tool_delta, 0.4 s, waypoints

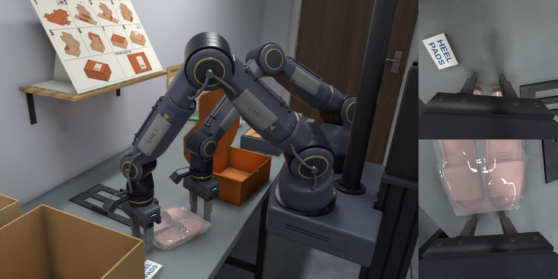R -6 597 911, 1 100 0, -67 1 74, 50. L -156 597 774, 0 100 0, -68 1 74, 50. Base. Camera 613, 1 37 93, 100 -3 0

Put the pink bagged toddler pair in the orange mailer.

R510500500500500498500 L490500500500501499500 B500500500
